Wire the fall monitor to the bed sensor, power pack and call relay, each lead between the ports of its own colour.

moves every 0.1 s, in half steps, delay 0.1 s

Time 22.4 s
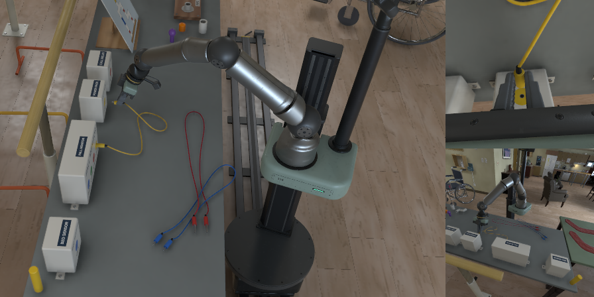C546 R439861652458591499501500400013e529762610

R474500499
R478500499
R480500499
R480500499
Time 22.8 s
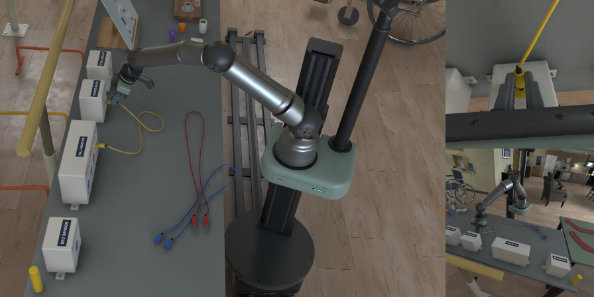C546 R433861652458591500501500400013e526766610

R478498499501500504500
R470496500
R474496499
R476496499
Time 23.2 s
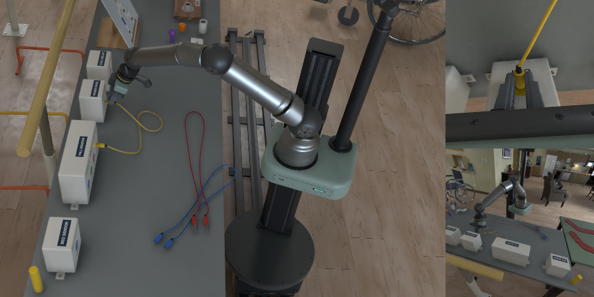C546 R431861652460591499502500400013e524769610

R476496499501502510500
hold
hold
R476496499
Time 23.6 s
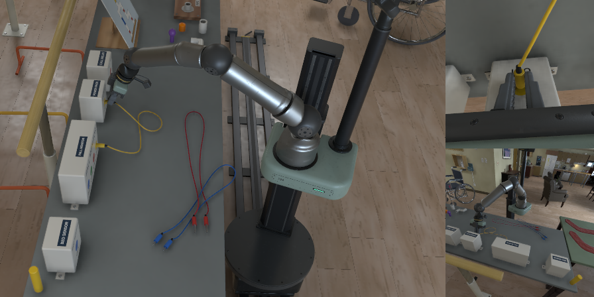C546 R431861652459591499501500400013e524769610

R474496499499500510500
hold
hold
R474496499
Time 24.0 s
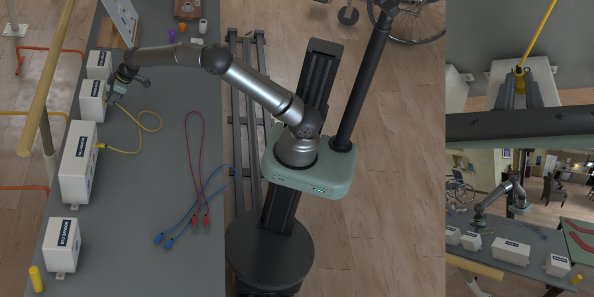C546 R430861652458591499502499400013e524770610

hold
hold
R476496499
R488498500503500506500
R498500500503500504500
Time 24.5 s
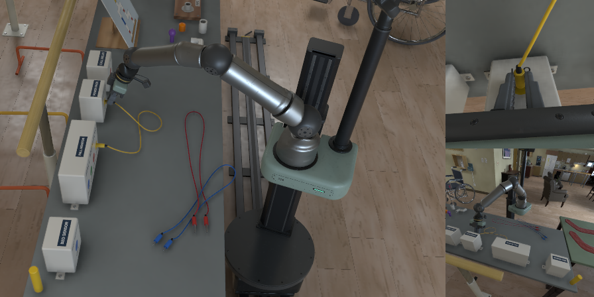C546 R430861652459591499501499400013e524770610

R502502500
hold
hold
R502502500500500498514
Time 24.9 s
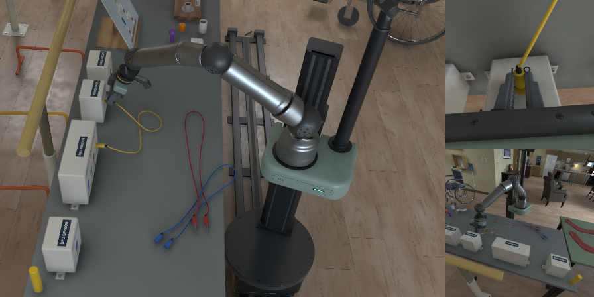C546 R430861652457590500501500400013e525768610

hold
hold
hold
R500496500
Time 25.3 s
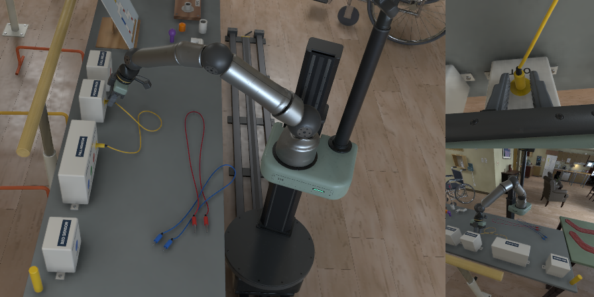C546 R431862652458591500501500400027e525769610

R504488499500496500500
R512480496500492500500
R520478481500488500500
R525478460500484500500e522466483
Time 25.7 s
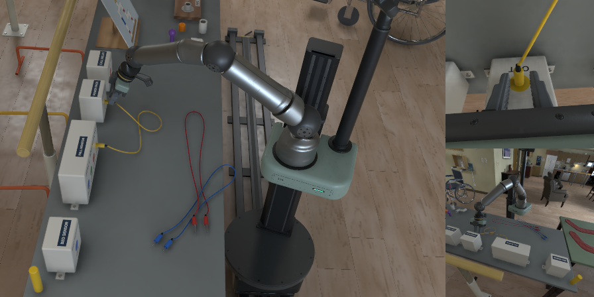C546 R433859651458591498506500400027e526767610

R534480433500482500500
R539486414500482500500
R542490404500482500500
R539494400500482498500
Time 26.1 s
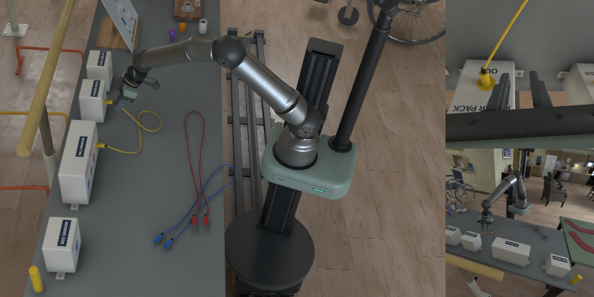C546 R440855635458590492519500402027e533757605

R539496400500482498500
R539498400500482500500
R540500402500482500500
R539500400500480498500
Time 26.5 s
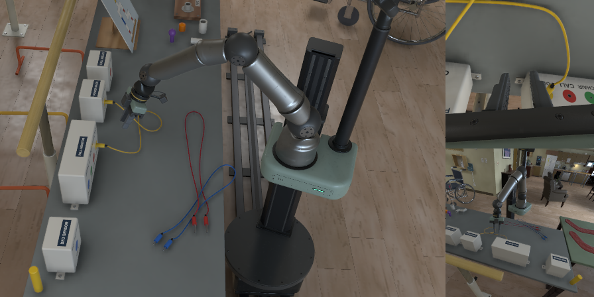C546 R449854613460591487533501405027e541749598

R539502400500480498500
R537502400500482500500
R537502400498482500500
R537502400498482500500
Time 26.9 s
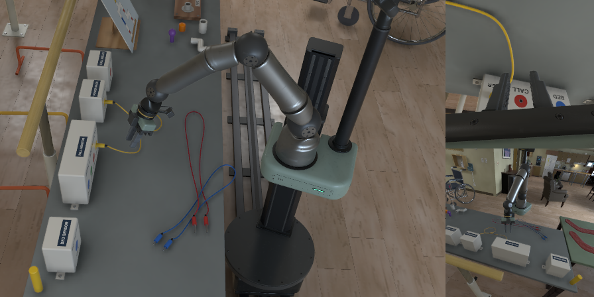C546 R458854590462591481546501411027e548744592

R537502400500482500500
R539504398500482498500
R537504400500482498500
R538506402500480500500e517498463
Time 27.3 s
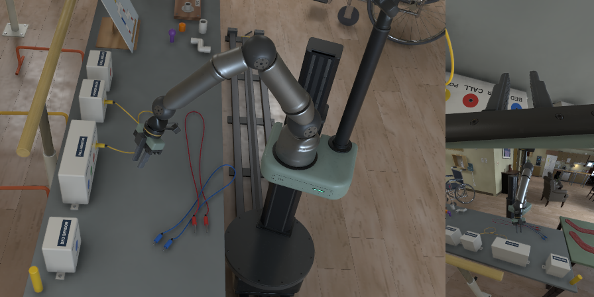C546 R466855568466591476558500419027e553741586

R537506400500480500500e515500464
R537506400500482500500
R537508400500482500500
R539510400500482500500
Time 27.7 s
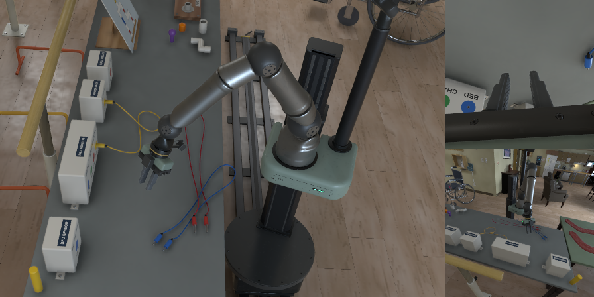C546 R475856545470591471570500428027e557741578

R539512400500482500500
R538514402500482500500
R534518409498482500500
R531522417498482500500
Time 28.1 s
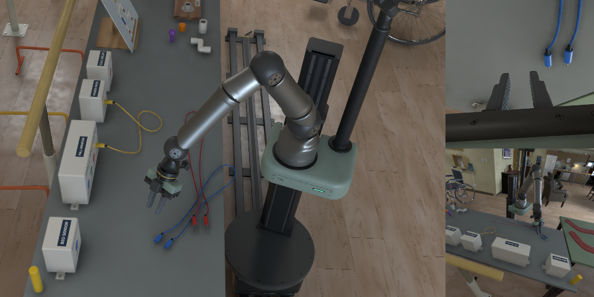C546 R483859523474591467579500439027e558743570

R522524441500484500500
R515528462500486500500
R506528483500492500500
R501522496500496500500
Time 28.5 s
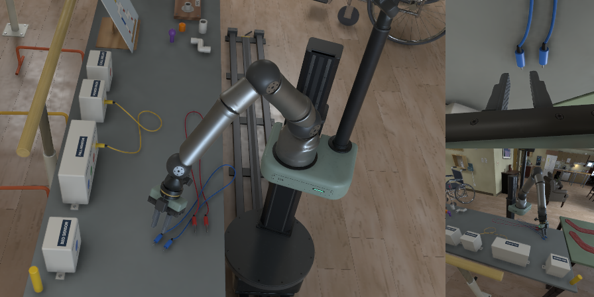C546 R488865511478591464585500448027e556747564

R500512500
hold
hold
hold
R500508500504500497500
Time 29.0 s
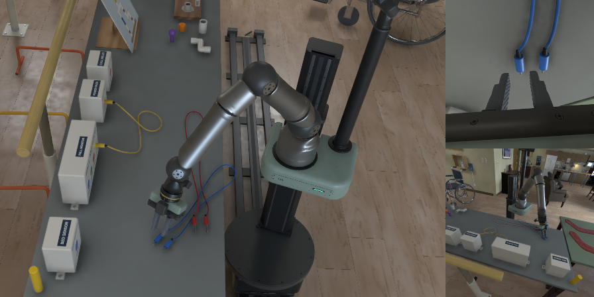C546 R488868511478591464586500449027e554749564

R500518498507500495500
R500524498511500492500
R500526502513500492500
R502522502509500495500
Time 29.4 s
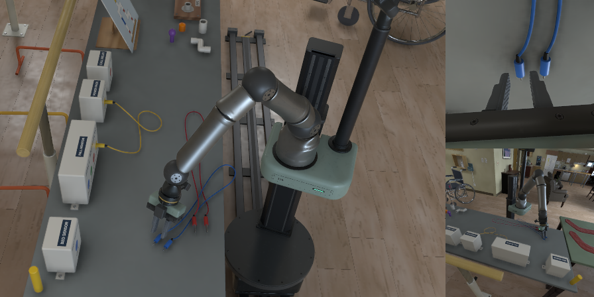C546 R488871511482593469586500449027e554751559

R500516502
R500508502
hold
R500500500
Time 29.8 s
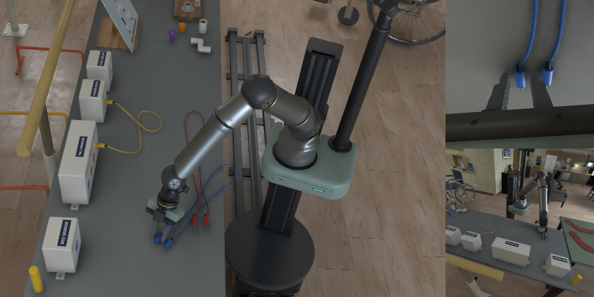C546 R488875511484595473586500449027e553754556

R500500500500500500473
hold
R500500500
hold
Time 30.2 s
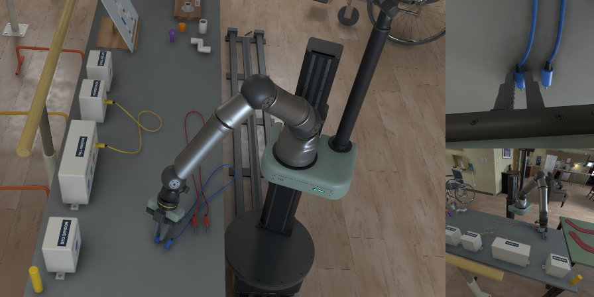C546 R488875511484595473586500449013e553754556

hold
hold
R500486500500506500500
R498468500500514500500
R495450505500524500500
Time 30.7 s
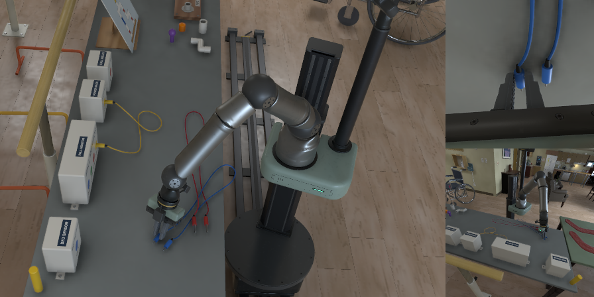C546 R488873512483595473584500446013e554753556

R487440512500532500500
R477440521500536500500
R466450533500536502500e529490490
R452464547500536500500e513498490
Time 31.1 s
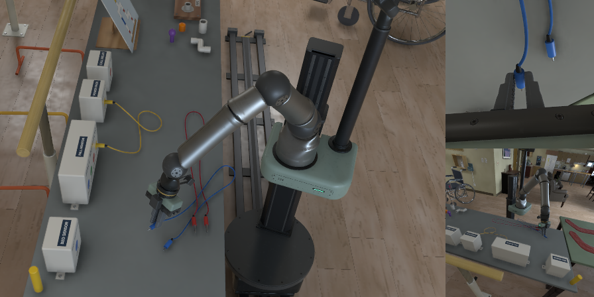C546 R484860515477595478568500427013e562748555

R441474558500536500500e495506495
R431484570500536500500
R425492576500538500500
R421500577500538502500
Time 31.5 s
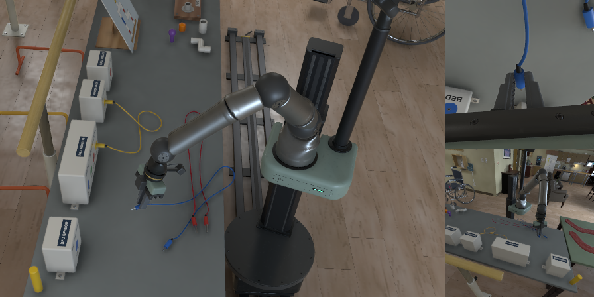C546 R470855529472595485545499411013e562749554

R421504575502536502500
R421508571500536500500
R422514563500536500500
R430520548500532502500
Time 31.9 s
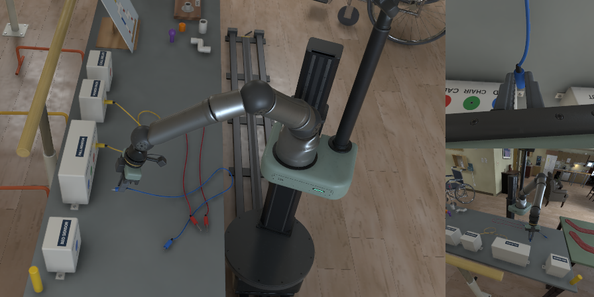C546 R453856546469595494518500402013e552757553

R443522528500526502500
R461520513500516502500
R476516503
hold
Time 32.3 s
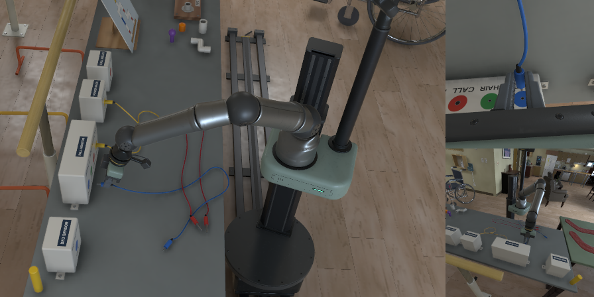C546 R441861551467595500502500400013e543767551

R498502500
hold
hold
R490500499500500498500
R478498501
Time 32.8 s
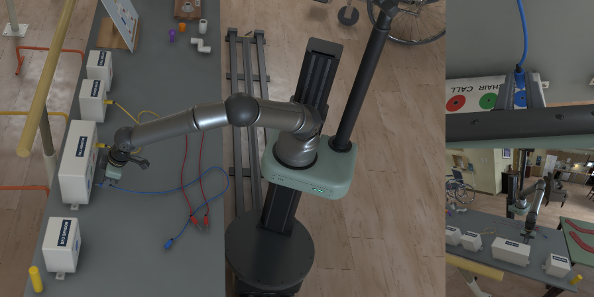C546 R441861551467594500502500400013e542768551

R474500499500500498500
R478500499
R478500499
R478500499
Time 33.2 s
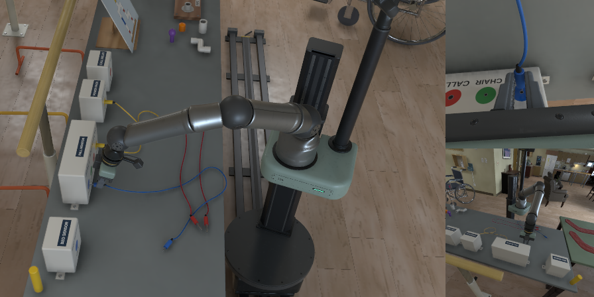C546 R436861551469595499502500400013e538772552

R474498499500500502500
R468496500501500506500
R472496500
hold
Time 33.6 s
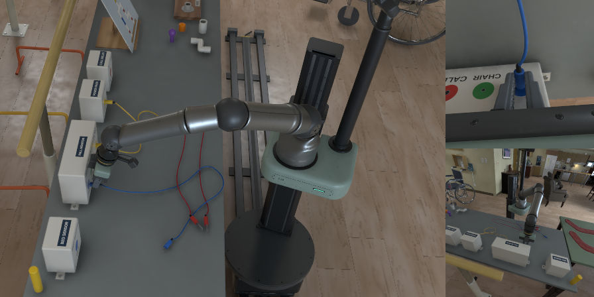C546 R433861551471596500501500400013e535775553

R482498500499500508500
hold
R482498500
R480496501
R480496499499500508500
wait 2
R490498499499500506500
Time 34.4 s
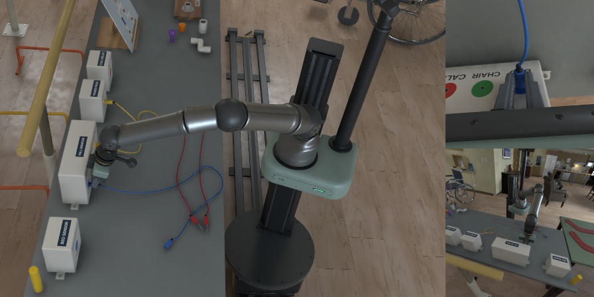C546 R432861551470596500501500400013e535776553

R498500500499500504500
R500500500
R500500500500500502500
hold
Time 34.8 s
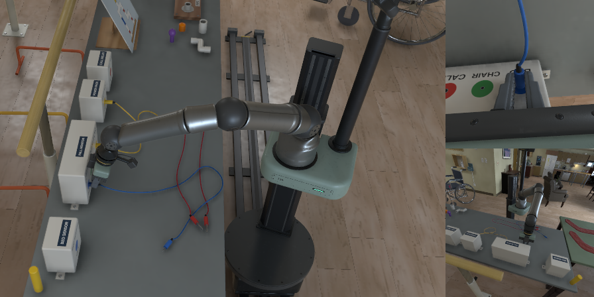C546 R432861551469595499501500400013e535775554

hold
R500500500500500500514
hold
hold
hold
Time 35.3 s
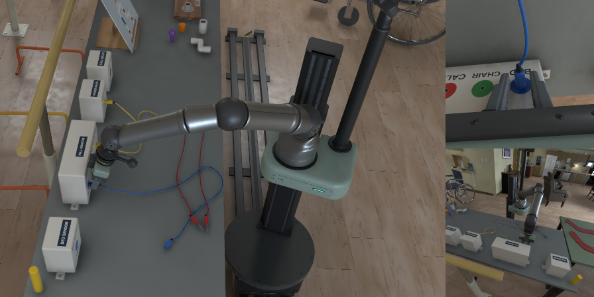C546 R432861551469595499501500400027e535775553

R504494499500496500500
R508482499500492502500
R519474491500484502500
R536472479500474502500e532458500
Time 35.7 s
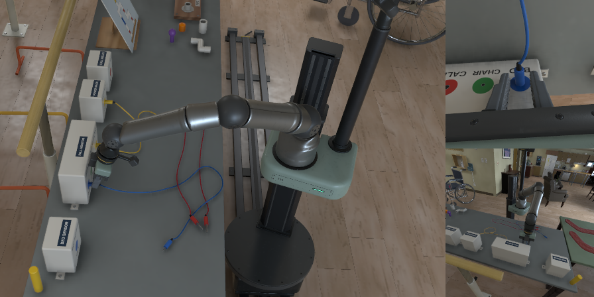C546 R433858550468595498506500400027e536773554

R554474467501470504500
R571482454499468504500
R581492445498468502500
R583498441500468502500
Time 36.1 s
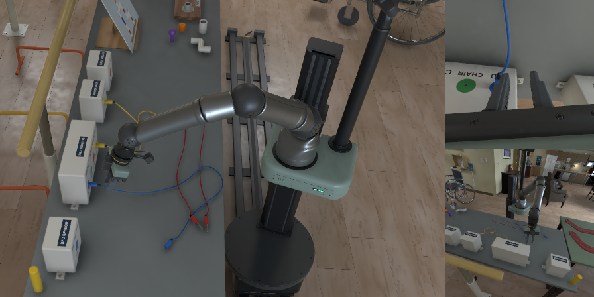C546 R447854542467594490529500404027e546761554

R585500438498468502500
R585504440498468502500
R583506441498468502500
R583510439498468502500
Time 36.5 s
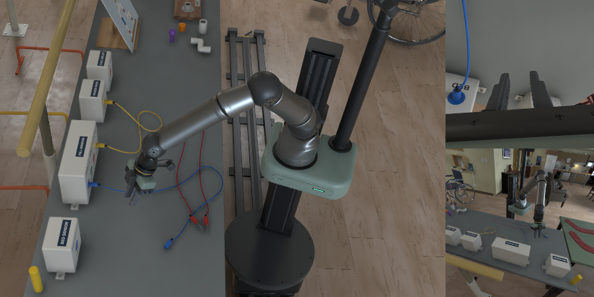C546 R466854528468593481552500415027e557751556

R583512441498468502500
R583514441498468502500
R579518443496468503500e519488506
R574524448496468501500e507494507
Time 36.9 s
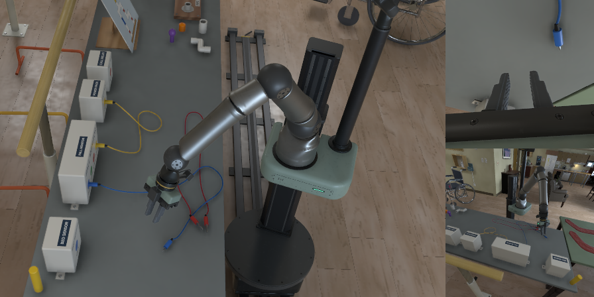C546 R484857515472592472572501430027e563745559

R559530458498470500500
R539538471498474500500
R522536483498480500500
R509528495
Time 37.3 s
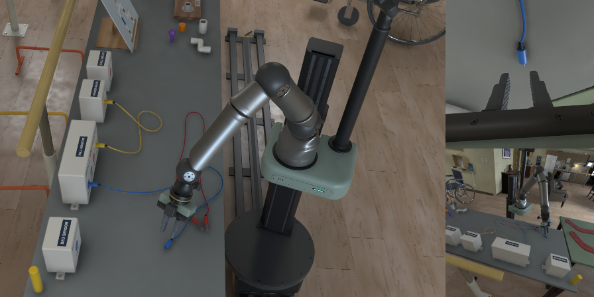C546 R496864506478591465585500447027e562745560

R502518500498498500500
hold
hold
hold
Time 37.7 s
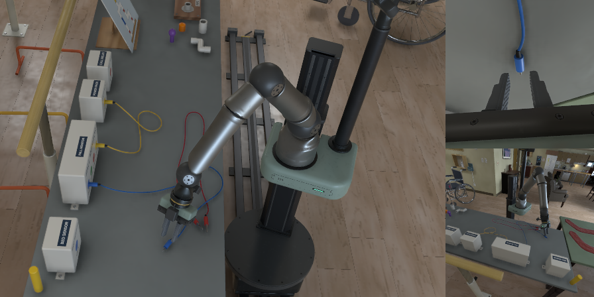C546 R496868506479591464586500450027e559747561

R500500500
R500506500
R500514500
R500522500
R500528500
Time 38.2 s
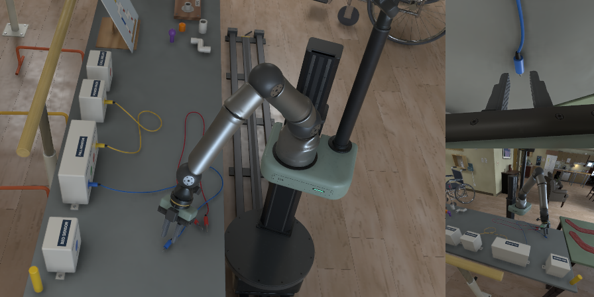C546 R496869506479591464586500450027e557748561

R500528500
R500522500
R502512498
R500506500
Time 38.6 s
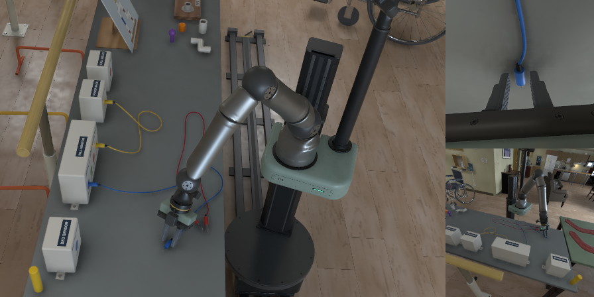C546 R496875506479591464586500450027e553750561

hold
hold
R500500500500500500473
hold
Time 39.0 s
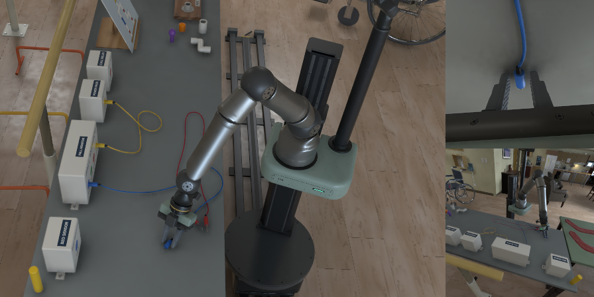C546 R496875506479591464586500450027e553751561

hold
hold
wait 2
R500484500500506498500
R498468500497512496500
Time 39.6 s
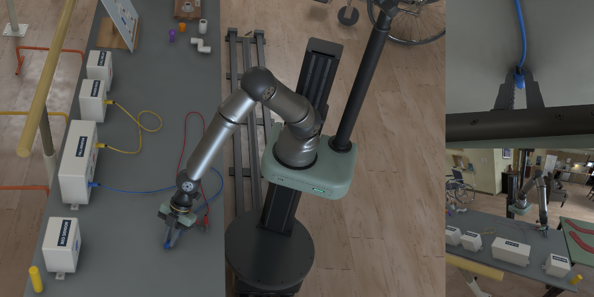C546 R496875506479591464586500449013e553751561

R496450499495522495500
R488438498495528493500
R475438491495530493500
R460450487493532493500
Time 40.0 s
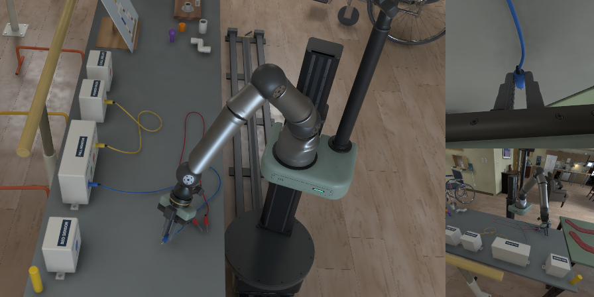C546 R495865506477591464577495437013e561746560

R447462483491534493500
R439472480491532493500
R433484479491532493500
R432492477491532495500
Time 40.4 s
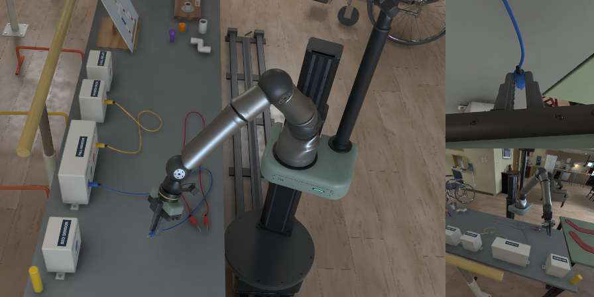C546 R484856502474590465559486420013e564748555

R432498477489532495500
R430502477489532495500
R429504479490532497500
R433504479490532499500
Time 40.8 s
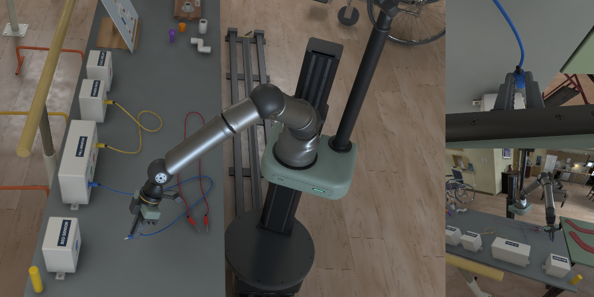C546 R468855497469589466536478409013e558757547

R433508481490532499500
R433512481490532499500
R435518484490528499500
R444522489490524499500
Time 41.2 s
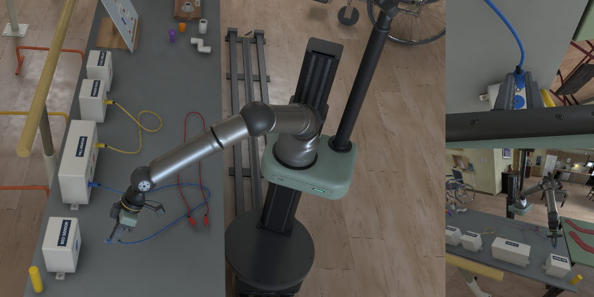C546 R453857493462587468512470405013e552768541

R461520497494514501500e480540486
R480516499
R492508499
R496502501500502500500
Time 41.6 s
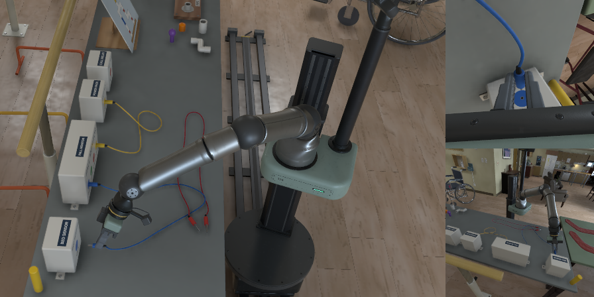C546 R444861491459585468502466406013e547777538

hold
hold
hold
R492500499
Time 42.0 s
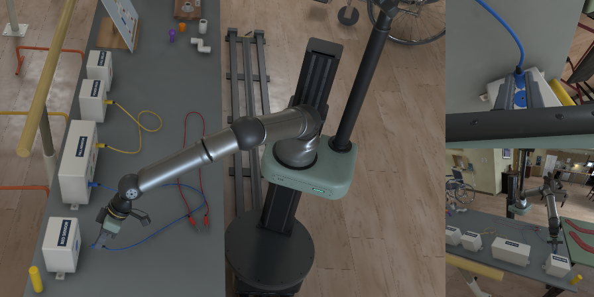C546 R444861491458585469501466406013e547778538

R482502498
R474502499
R470500500
R474500499
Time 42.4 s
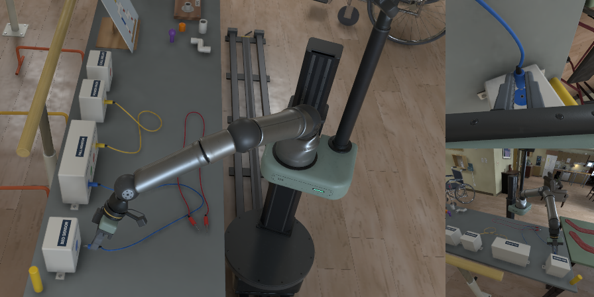C546 R440862491458585469501466406013e545781538

R478500499
R480498501
R478500501
R474500499499500504500
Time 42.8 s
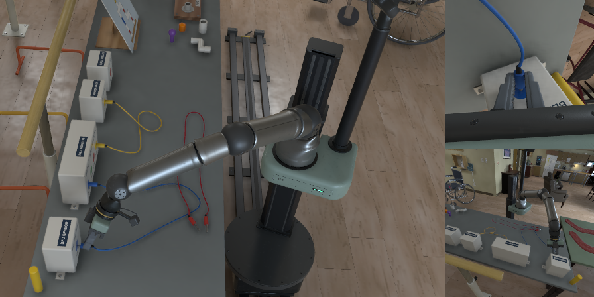C546 R435862491459586469501466406013e541785539

R472498500
R474496501
hold
R478496501499502508500
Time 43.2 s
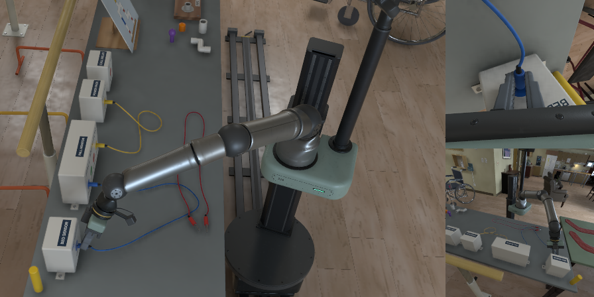C546 R433862491460586469501466406013e538788540

hold
R478496501
R474496501499502510500
R470496500500504512500
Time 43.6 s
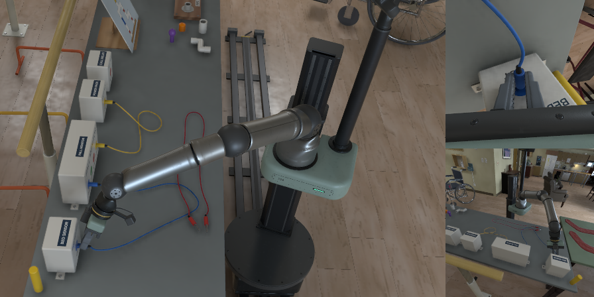C546 R433862491460586469501466406013e538789540

hold
hold
R472496500497502508500
R470496500
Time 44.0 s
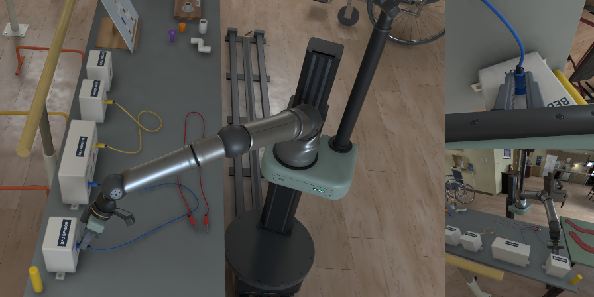C546 R432862491459586469501467406013e538789540

hold
R472496500
R486500500499502506500
R500502500499500504500
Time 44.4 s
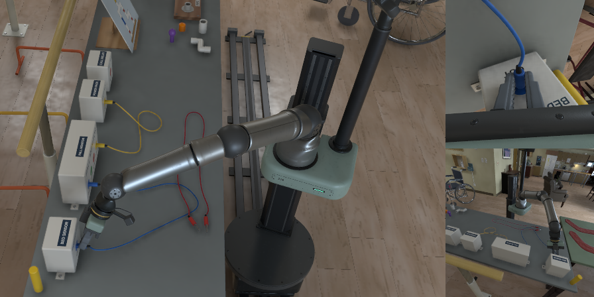C546 R432862491460586469501466406013e538789540

R502502500
R502502500
hold
hold
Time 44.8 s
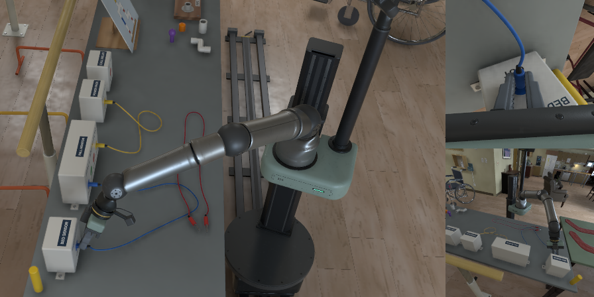C546 R432862491458585468501466406013e539787540

R502502500500500500513
hold
hold
hold
R502494502502496500500
